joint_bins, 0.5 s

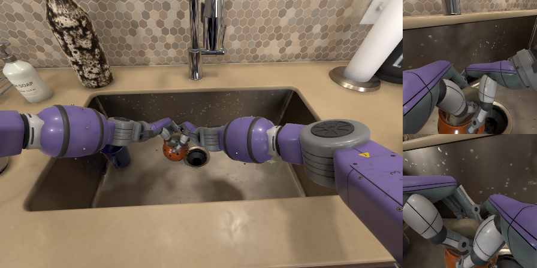R joints 96 11 -109 60 20 -12 123, 618 102 82, -1 66 -75, 100 3 1, 67, tips 13 1 124, 20 78 125, 5 88 126, -12 91 122. L joints 107 38 -120 79 13 1 115, 598 85 110, -3 -54 -84, -97 24 -11, 5, tips 15 -38 125, 21 -59 126, 4 -57 126, -13 -52 122. Torso joints 396. Base. Head 0 48. Camera 174 0 614, 67 0 -74, 0 -100 0

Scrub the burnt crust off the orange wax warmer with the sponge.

128 127 127 126 129 130 128 137 128 128 128 128 128 128 128 128 128 128 128 128 131 112 120 104 137 140 130 0 128 128 128 128 128 128 128 128 128 128 128 128 128 128 128 128 128 128
